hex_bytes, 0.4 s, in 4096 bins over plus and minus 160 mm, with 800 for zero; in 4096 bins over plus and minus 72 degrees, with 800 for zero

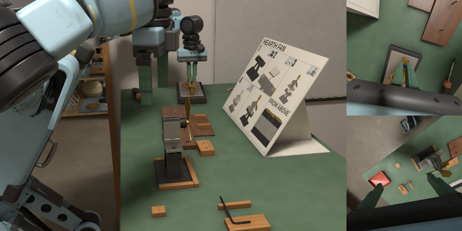R -38 185 655, -1 100 0, 21 0 98, 110. L 67 341 1355, 0 100 0, -99 0 -11, 8. Base. Camera 440, -1 34 94, 100 2 0

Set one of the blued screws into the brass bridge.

800800800800800800000803805844800800800FFF800800800
